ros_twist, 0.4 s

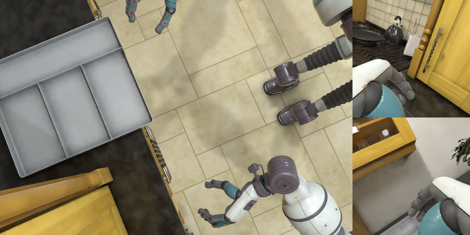R 697 -352 1171, 69 60 -39, 71 -66 24, 62, tips 22 16 153, 30 99 155, 6 100 155. L 737 207 1053, 62 -40 -67, -57 -82 -4, 62, tips 22 -17 153, 30 -99 155, 6 -99 155. Camera 772 40 2196, -4 -9 -99, -92 40 0

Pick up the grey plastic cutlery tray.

right_twist: {linear: {x: 0.138, y: -0.105, z: -0.154}, angular: {x: 0.02, y: -0.36, z: 0.09}}
right_gripper: {position: 0.037}
right_thumb: {thumb_x: 0.000, thumb_y: 0.024, thumb_z: 0.000}
right_index: {index_x: 0.000, index_y: -0.022, index_z: 0.000}
right_middle: {middle_x: 0.000, middle_y: -0.021, middle_z: 0.000}
left_twist: {linear: {x: -0.020, y: -0.085, z: -0.086}, angular: {x: 0.40, y: -0.17, z: -0.14}}
left_gripper: {position: 0.039}
left_thumb: {thumb_x: 0.000, thumb_y: -0.020, thumb_z: 0.000}
left_index: {index_x: 0.000, index_y: 0.019, index_z: 0.000}
left_middle: {middle_x: 0.000, middle_y: 0.021, middle_z: 0.000}
